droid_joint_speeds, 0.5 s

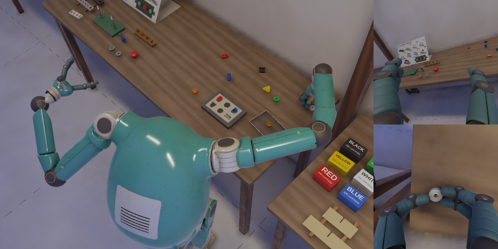R joints 96 87 -64 78 96 -89 -65, 564 -456 11, -1 0 -100, 17 98 0, 18, tips 0 -19 129, 12 16 131, -12 16 130. L joints -21 29 89 129 133 -58 28, 262 499 221, 96 -27 -7, -27 -89 -36, 126, tips 0 75 145, 12 -74 147, -12 -74 147. Torso joints 330. Base. Camera -547 -493 1445, 48 30 -82, 41 -91 -10

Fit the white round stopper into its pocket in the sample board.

[0.13, 0.07, 0.11, 0.33, 0.05, -0.21, 0.15, 0.98, 0.000, 0.003, 0.001, 0.000, -0.005, 0.000, 0.000, -0.003, 0.000, 0.00, 0.00, 0.00, 0.00, 0.00, 0.00, 0.00, 0.00, 0.000, 0.000, 0.000, 0.000, 0.000, 0.000, 0.000, 0.000, 0.000, 0.000, 0.000, 0.000, 0.000]
